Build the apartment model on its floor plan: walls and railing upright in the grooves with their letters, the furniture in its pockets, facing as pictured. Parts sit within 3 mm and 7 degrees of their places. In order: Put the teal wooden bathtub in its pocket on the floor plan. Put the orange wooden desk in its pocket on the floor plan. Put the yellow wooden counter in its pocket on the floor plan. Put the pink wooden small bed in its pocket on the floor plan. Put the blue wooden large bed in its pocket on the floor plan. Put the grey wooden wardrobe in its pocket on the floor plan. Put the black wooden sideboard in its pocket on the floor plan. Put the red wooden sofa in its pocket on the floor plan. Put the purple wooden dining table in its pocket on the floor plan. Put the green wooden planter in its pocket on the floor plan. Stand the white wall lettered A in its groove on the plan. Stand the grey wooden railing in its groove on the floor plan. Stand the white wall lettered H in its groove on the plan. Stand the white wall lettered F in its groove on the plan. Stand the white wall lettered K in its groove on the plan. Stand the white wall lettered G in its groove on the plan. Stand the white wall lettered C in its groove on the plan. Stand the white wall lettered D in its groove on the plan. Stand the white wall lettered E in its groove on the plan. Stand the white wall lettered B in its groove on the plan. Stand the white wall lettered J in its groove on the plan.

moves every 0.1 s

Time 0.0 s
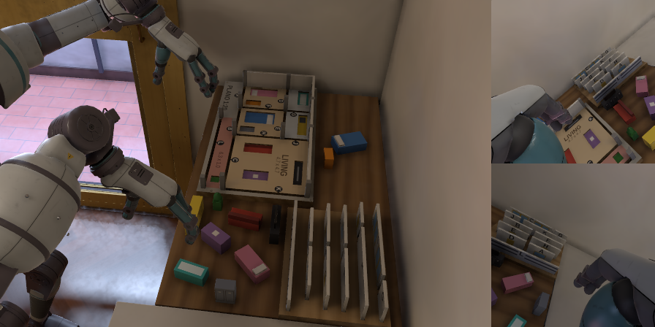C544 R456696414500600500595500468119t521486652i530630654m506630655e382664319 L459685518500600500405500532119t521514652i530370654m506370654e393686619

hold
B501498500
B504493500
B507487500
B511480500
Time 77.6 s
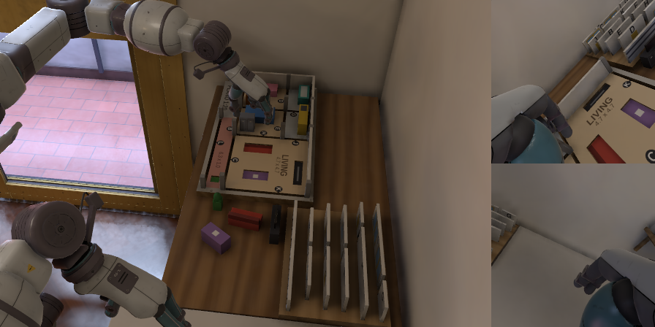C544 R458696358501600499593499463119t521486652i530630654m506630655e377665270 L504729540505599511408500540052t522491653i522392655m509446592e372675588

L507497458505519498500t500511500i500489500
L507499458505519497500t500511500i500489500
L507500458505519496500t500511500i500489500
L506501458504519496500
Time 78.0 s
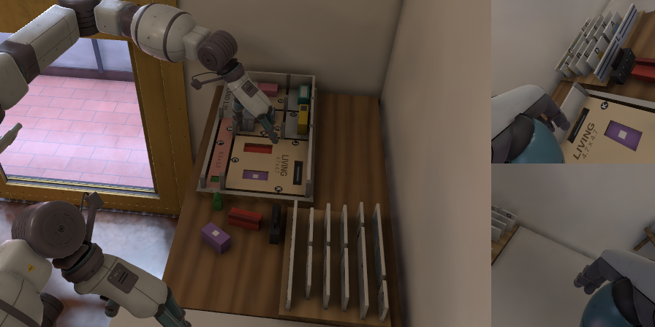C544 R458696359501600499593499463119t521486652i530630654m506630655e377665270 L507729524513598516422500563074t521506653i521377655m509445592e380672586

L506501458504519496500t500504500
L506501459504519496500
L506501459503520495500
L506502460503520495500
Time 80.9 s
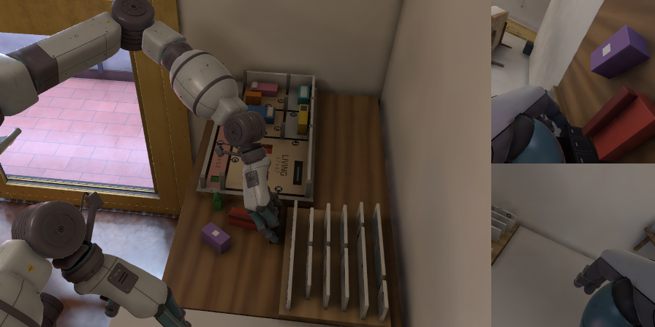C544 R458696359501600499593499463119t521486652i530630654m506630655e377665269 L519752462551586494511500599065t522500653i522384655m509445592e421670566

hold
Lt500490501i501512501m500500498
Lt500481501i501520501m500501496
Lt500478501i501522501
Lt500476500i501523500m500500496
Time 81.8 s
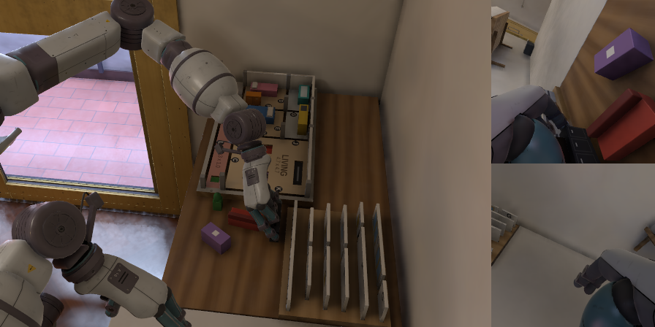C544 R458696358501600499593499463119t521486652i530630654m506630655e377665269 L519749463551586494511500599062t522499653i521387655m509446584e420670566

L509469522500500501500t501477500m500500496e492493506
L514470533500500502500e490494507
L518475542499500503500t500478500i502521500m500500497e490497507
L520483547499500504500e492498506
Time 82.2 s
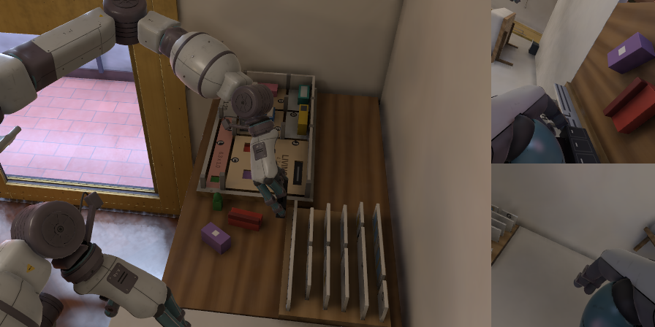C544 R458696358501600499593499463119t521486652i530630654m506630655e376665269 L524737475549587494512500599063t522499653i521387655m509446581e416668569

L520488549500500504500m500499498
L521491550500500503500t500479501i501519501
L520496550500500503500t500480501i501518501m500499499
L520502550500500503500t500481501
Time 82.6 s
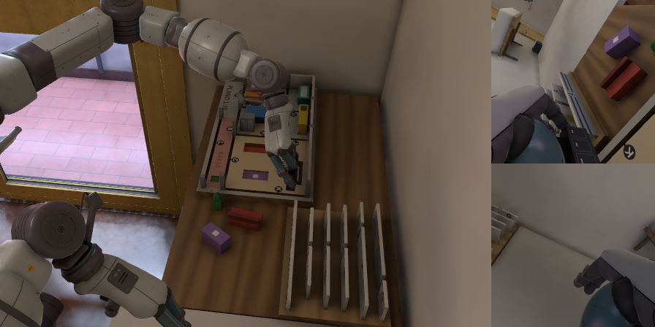C544 R458696358501600499593499463119t521486652i530630654m506630655e377665269 L531733495545589492512502599063t522499653i522386655m509444579e414668571

L518510544500500503500t500479501i501520501
L514518535t500477500i501522500e506501496
L509523522501500501500
L505521511i502523500
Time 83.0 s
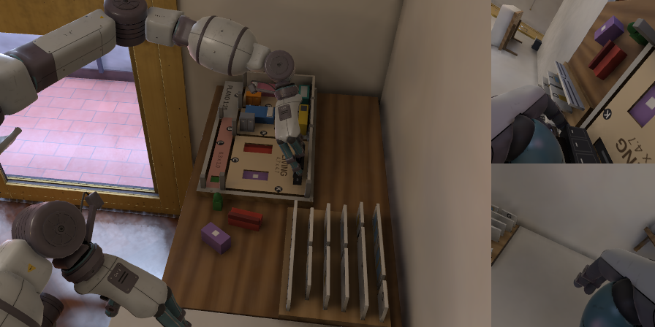C544 R458696359501600499593499463119t521486652i530630654m506630655e377665269 L537739509542590492513503599063t521499653i521387655m509444579e417669569

L501516503501499501500t501477500
L500507501
hold
hold
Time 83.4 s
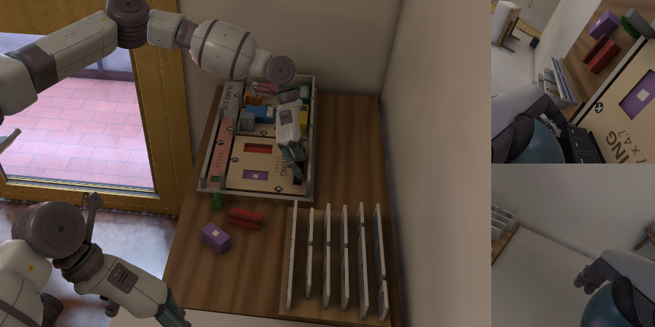C544 R458696359501600499593499463119t521486652i530630654m506630655e377665269 L537743510541591493512503599063t522499653i522387655m509444579e417670568

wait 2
L500502499t501478500i501521500
L500505499499500500500
L500506499
L500506500
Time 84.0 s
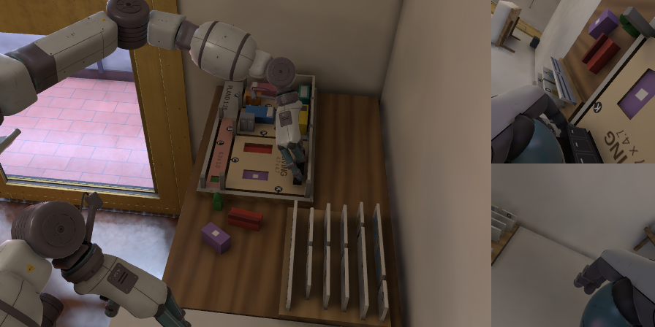C544 R458696358501600499593499463119t521486652i530630654m506630655e377665269 L537745510541591492512503599063t522499653i522387655m509444579e418670568

L501504501t501479501i501520501
Lt501480501i501519501
L502500502
L502500502t501478500i501521500
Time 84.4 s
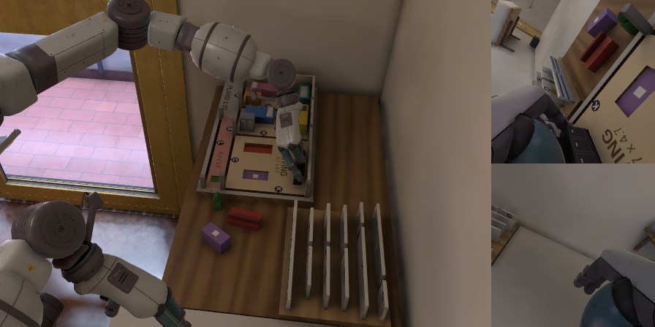C544 R458696359501600499593499463119t521486652i530630654m506630655e377665269 L538746510541591492512503599063t522499653i522386655m509444579e418671568

L500502501501500496500t500477500i501522500
L497504499501500492500i501523500
L495504499501500492500
L495503499501500494500i501522500
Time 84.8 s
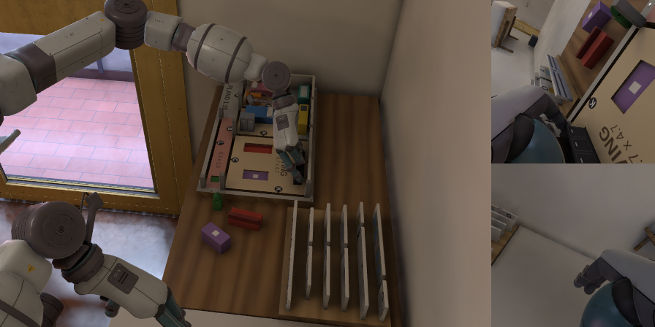C544 R458696359501600499593499463119t521486652i530630654m506630655e377665269 L537747510548587493512501599063t522499653i521386655m509444579e415671570

L497502498500500496500
L498501499500500498500
Lt501479501i502521501
L500500500
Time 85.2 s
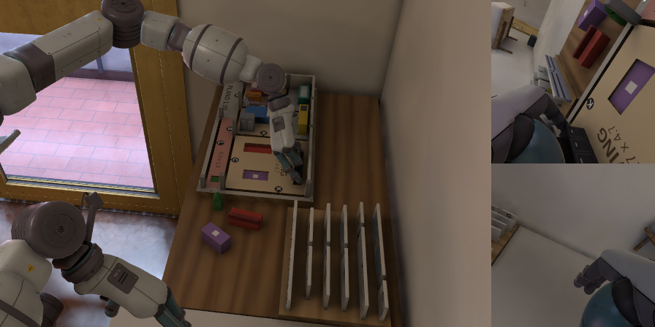C544 R458696358501600499593499463119t521486652i530630654m506630655e377665269 L537747510551586494512500599063t521499653i521386655m509444579e413672571

hold
Lt501487501i501512501
L500501500t500498500i500502500
Lt500501500i499500500
Li500499500
Lt500501500
L500499500i500499500
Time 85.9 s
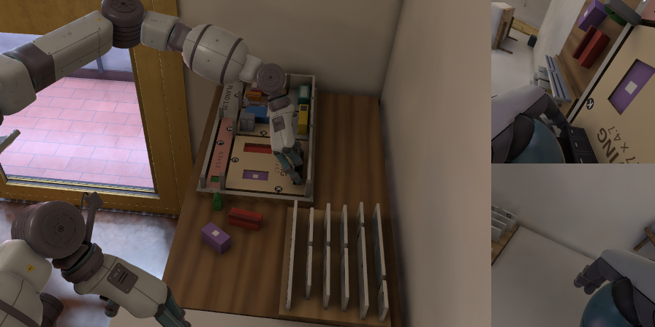C544 R458696359501600499593499463119t521486652i530630654m506630655e377665269 L537748510551586493512500599067t521501653i521384655m509444579e413672571

L500495500t500504500i500496500
L500487500t500508500i500493500m500500503
L499478498500503501500t500502500i500498500m500501508
L496471494501508502500t500502500i500498500m500502509
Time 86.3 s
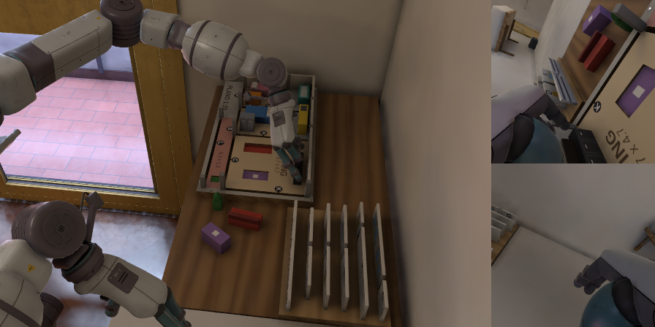C544 R458696359501600499593499463119t521486652i530630654m506630655e377665269 L536741510550586492515501599074t521506654i521379655m509445584e412671572

L492471491501512504500t500504499i500496499m500501509e508491495
L490477488501515505500t500508498i500491498m500500506
L489484487502517505500m499500504
L488489485503519506500
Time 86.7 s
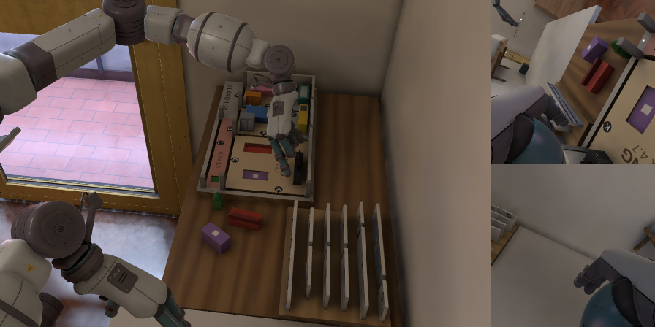C544 R458696358501600499593499463119t521486652i530630654m506630655e376665269 L532733505543589484535500594085t521513652i521370653m508446592e416668569

L490492487502517505500m500500501
L494496492501510504500
hold
hold
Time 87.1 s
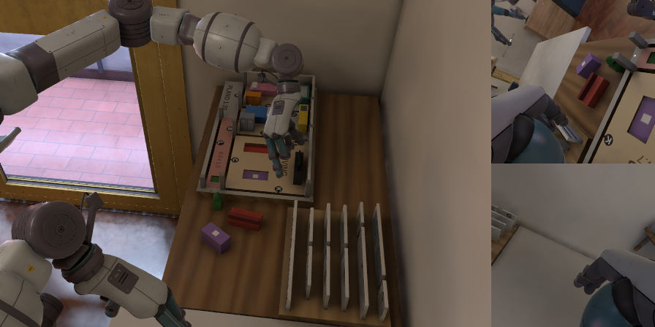C544 R458696358501600499593499463119t521486652i530630654m506630655e376665269 L529731502537591481546500589085t521514652i521370653m509446592e420668566

L500500500
hold
Li501500500m500500501
Li502500500m499499509
Li505500501m498491533
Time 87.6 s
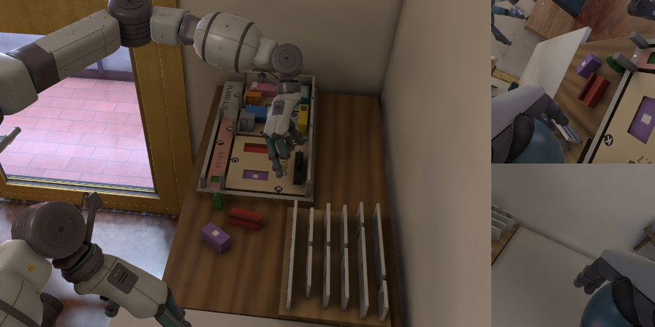C544 R458696358501600499593499463119t521486652i530630654m506630655e376665269 L529731502537591481546500589085t521514652i523371653m508446599e421668566

Li507500501m497460555
Li506500501m498431549
Lm499437526
Lm500463505
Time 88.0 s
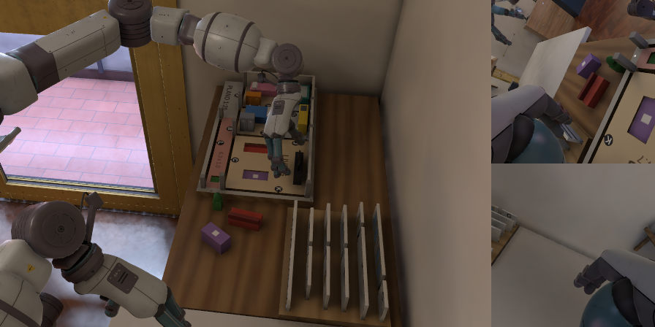C544 R458696358501600499593499463119t521486652i530630654m506630655e376665269 L529731502537591481546500589118t521514652i529371654m506379655e421668566

Lm500485500
Lm500494500
Lt500493502i500501501m500501500
L499497498500502500500t500489502i500505501m500507500
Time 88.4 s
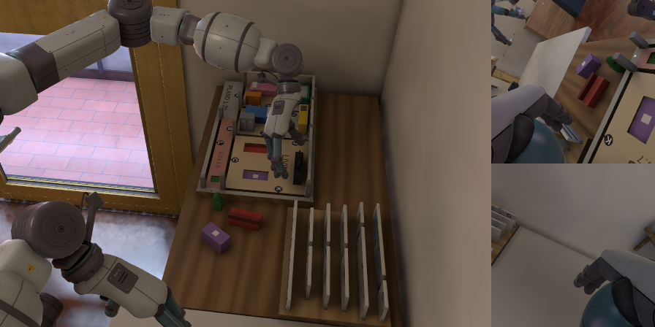C544 R458696359501600499593499463119t521486652i530630654m506630655e376665269 L529731502537591481546500589118t521511653i529373654m505372655e421668566

L497494496501505501500i500508501m500510500
L495493494502508502500t500494500i500505500m500505500
L493495492502510503500t500497500i500503500m500504500
L491498489502513504500i500503500m500504500
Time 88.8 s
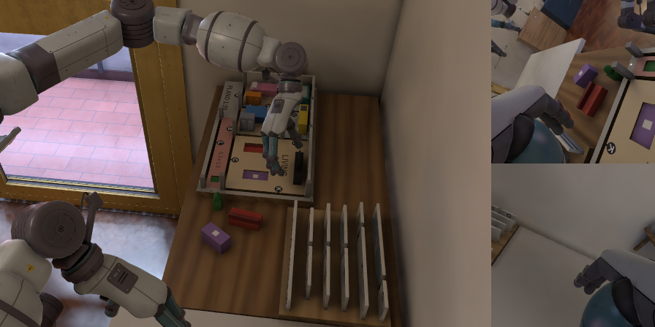C544 R458696358501600499593499463119t521486652i530630654m506630655e376665269 L527729499532592478556500583102t522502653i529380655m506380655e423667564

L489500486503517504500t500497501i500502501m500502500e518495485
L488502485504519505500t499500500i500499500
L488503484505519505500i501501500m500501500
L487504483505519505500t500496500i500502500m500502500
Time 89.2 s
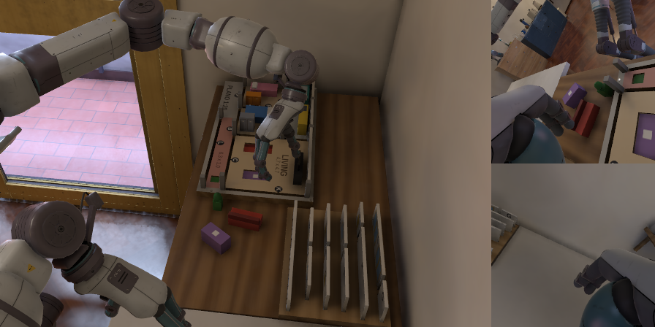C544 R458696358501600499593499463119t521486652i530630654m506630655e377665270 L521730493521595477575500566099t521501654i530382655m506382655e430666558

L486505483505520504500t501487501i500507501m500505500
L486505483505520504500t500502500i500498500m500501500
L487505483506520503500t500504499i500497499m500499500e517496481
L487505482506519503500t500507499i500498499e516493481
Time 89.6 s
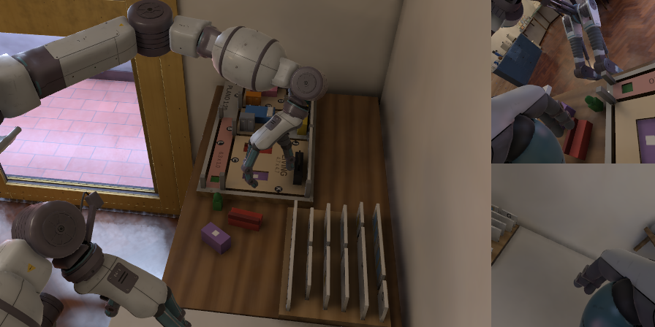C544 R458696359501600499593499463119t521486652i530630654m506630655e377665270 L515732486511597479591499542097t521499654i530381655m506384655e437665551

L487505482506519503500
L486506483506519503500
L486507483506520502500t500501500
L485508483506520501500
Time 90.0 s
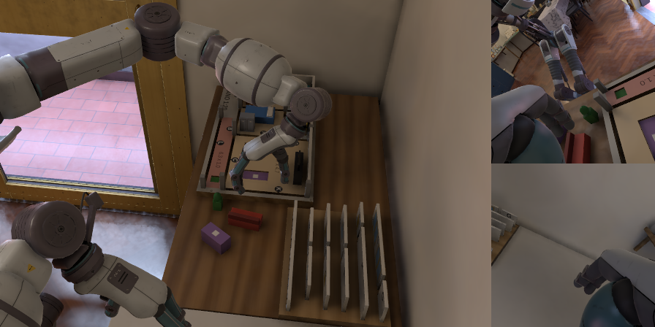C544 R458696359501600499593499463119t521486652i530630654m506630655e377665269 L509735479503599485599499516098t521501653i530383655m506383655e442664544

L485508483506520501500
L485508482506519501500e512497483
L486508482506519500500e511494483
L486509483506519500500
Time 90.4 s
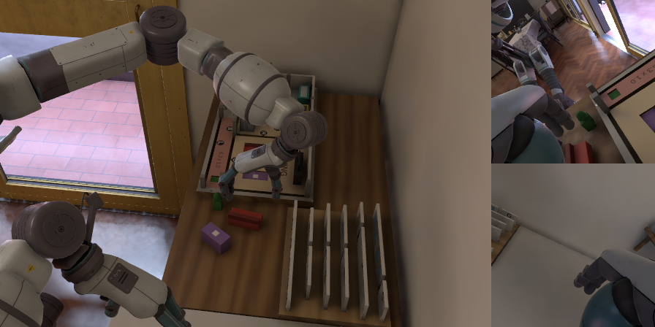C544 R458696358501600499593499463119t521486652i530630654m506630655e377665270 L503738473500600493599499489098t521501653i530383655m506383655e447663537

L487510485505517499500
L489513488504513499500
L493512492503509499500
L496508496502505500500
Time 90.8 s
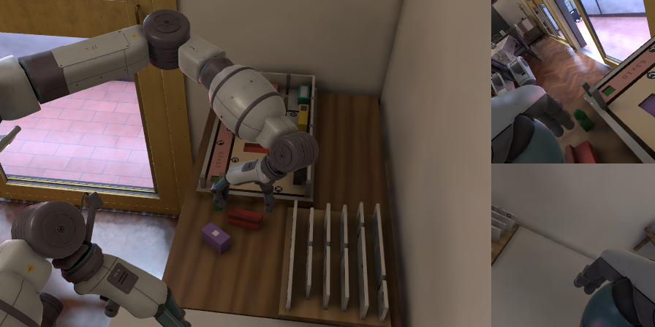C544 R458696358501600499593499463119t521486652i530630654m506630655e376665269 L500743468500600499596499472098t521501653i530383655m506383655e449664533

hold
L500500500
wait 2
L500506500499500500500
L500513499
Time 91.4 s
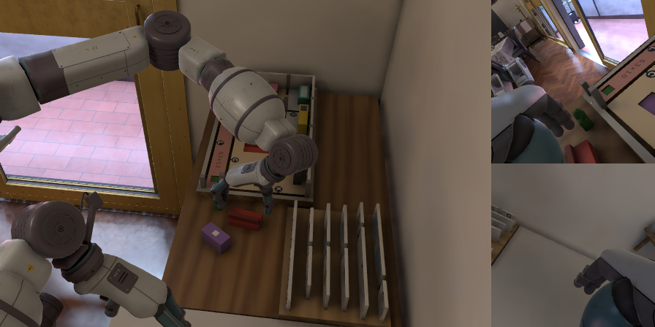C544 R458696358501600499593499463119t521486652i530630654m506630655e376665269 L499744468500600498596499472098t521501653i530383655m506383655e450664533

L500521500
L500524499t500499500m500501500e502507497
L500522500t500495500i500504500m500505500e502505497
L500516500t500492500i500507500m500508500
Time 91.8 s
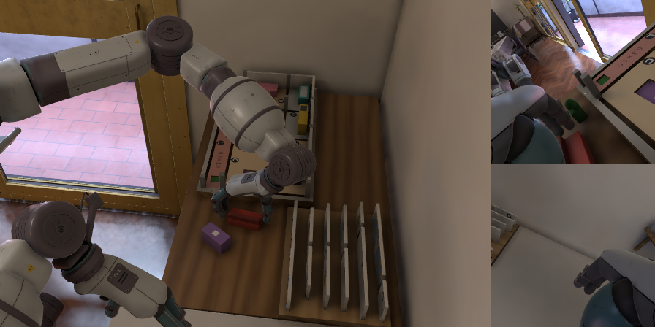C544 R458697359500600499593499463119t521486652i530630654m506630655e377665269 L499753468500600498596500472095t521500653i530384655m506384655e451667531

Lt500490500i500510500m500510500
L499503500t500496500i500504500m500505500
Lt500501500i500504500m500500499
Lt500496500i500501500m500501500
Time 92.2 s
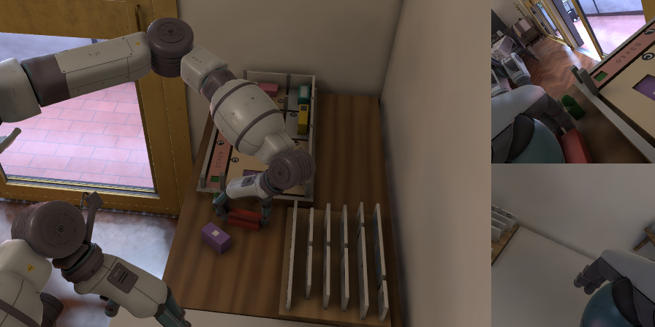C544 R458696359501600499593499463119t521486652i530630654m506630655e377665269 L499755468500600498596499472083t522495653i530391655m506391655e451668531

L500500500t500487500i500506500m500504500
Lt501478500i500511500m500507500
Lt501478499i500513500m500508499
L500496500t501478499i500514500m500509499
L500489500m500510499
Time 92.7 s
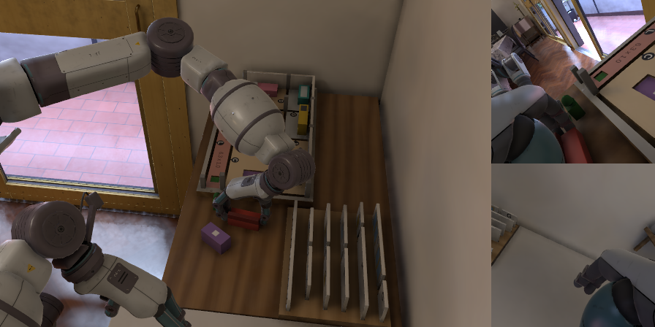C544 R458696359501600499593499463119t521486652i530630654m506630655e377665269 L499754468500600498596499472080t522491654i530392655m506391655e451668531

L501480501500498500500
L501473504500495500500
L501473507500490500500e493490511
L501480510500487500500e492490512
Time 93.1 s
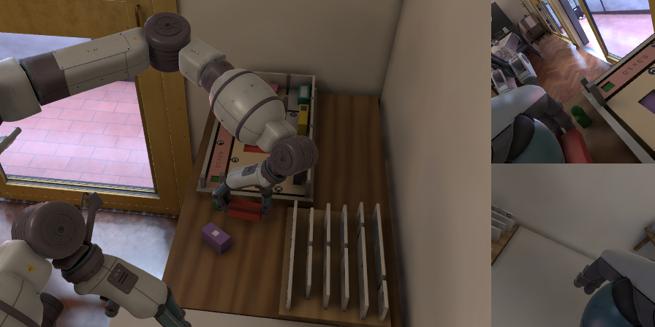C544 R458696358501600500593499463119t521486652i530630654m506630655e377665269 L500745469501600498598499478080t522492654i530392655m505392655e449665534

L502487511500485500500
L502491512499484501500
L502493512499483501500
L502494514499481501500
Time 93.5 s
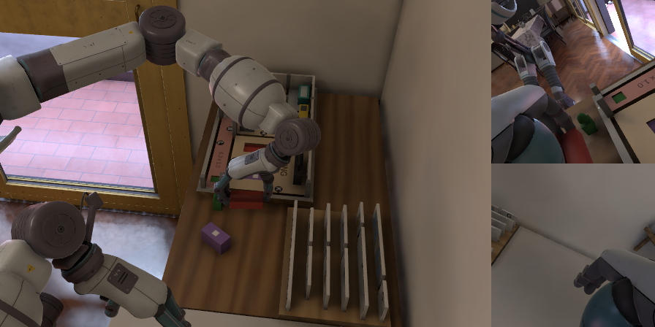C544 R458696358501600499593499463119t521486652i530630654m506630655e376665269 L500741474500600497600500500080t522492654i530392655m505392655e445664539

L502494514500480500500
L502496515500480500500
L502497515499480500500e487498517
L502498515499479500500
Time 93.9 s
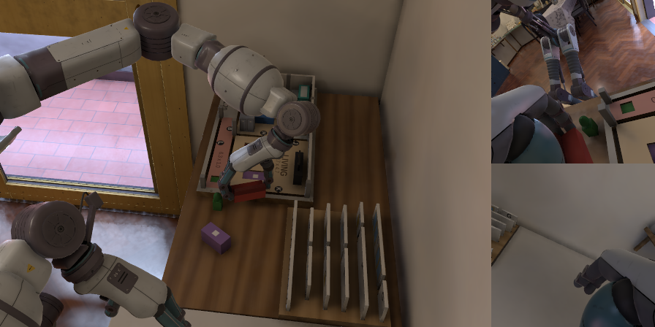C544 R458696358501600500593499463119t521486652i530630654m506630655e376665269 L501739480501600497596500528080t522492654i530392655m505392655e440664546

L502497515499479500500
L501498515499480500500
L501499515499480500500
L501499514499479500500
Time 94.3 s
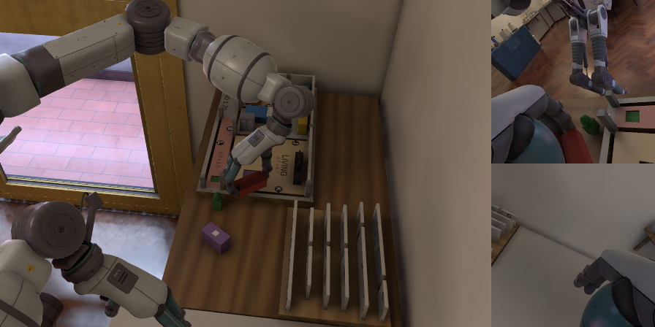C544 R458696359501600500593499463119t521486652i530630654m506630655e376665269 L502738486501600497584501554080t522492654i530392655m505392655e434665554

L502500515499479500500
L502500515499480500500e481499518
L502500515499480500500
L502500514500480500500
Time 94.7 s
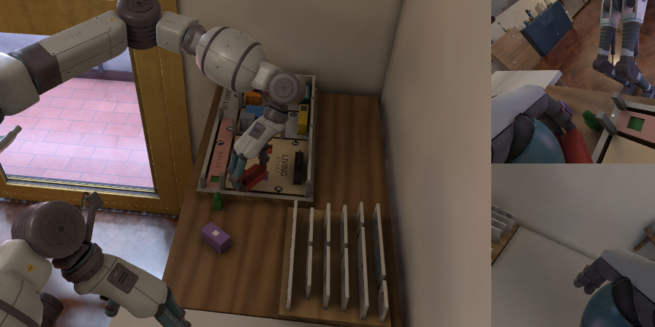C544 R458696359501600499593499463119t521486652i530630654m506630655e376665269 L503738492502600496565501576080t522492654i530392655m505392655e427665561

L502501515500479500500
L502501514499479499500t499478499m501509499
L501501515499479499500
L501501515499480499500
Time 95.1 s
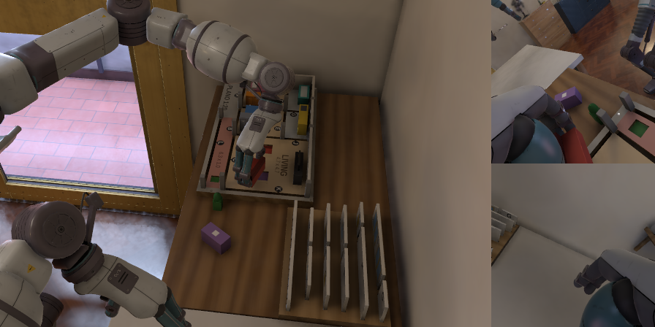C544 R458696359501600500593499463119t521486652i530630654m506630655e376665269 L504739498503600497540502592080t521492654i530392655m506392655e418667568

L501500512500484499500
hold
L500500501500498500500
hold
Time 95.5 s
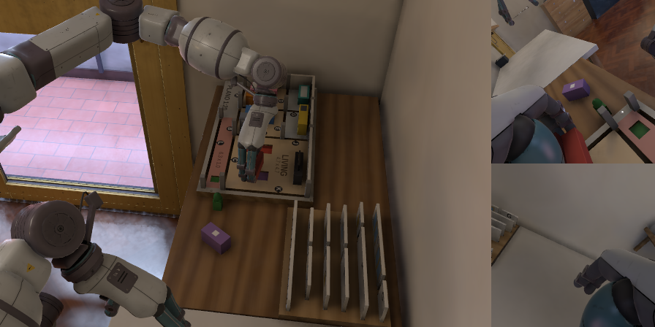C544 R458696359501600499593499463119t521486652i530630654m506630655e376665269 L504739501504600497527501596080t521492654i530392655m506392655e413668571

Lt501478499
L500500501500499500500
L501501506500492500500
L501501511499484499500
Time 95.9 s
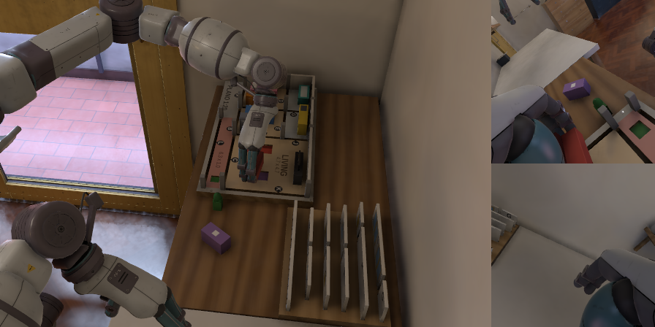C544 R458696358501600499593499463119t521486652i530630654m506630655e376665269 L504739501504600498523502597080t521492654i530392655m506392655e413668572

L501502514499480499500
L501501515500480499500
L502501515500480499500t502478499m500509499
L502501514500479499500
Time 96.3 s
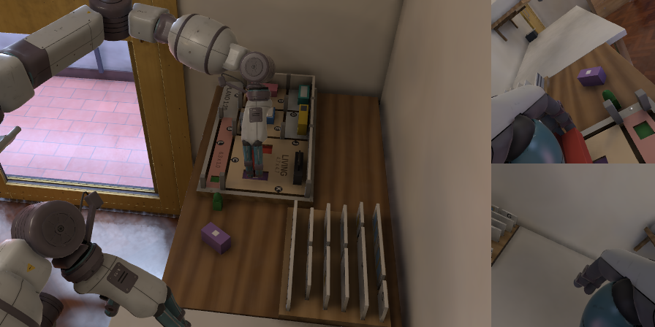C544 R458696359501600499593499463119t521486652i530630654m506630655e376665269 L505740507505600499495502600080t521492654i530392655m506392655e404669577

L502502514499479499500
L502501514499480499500
L501502515500480499500
L501502515500479499500
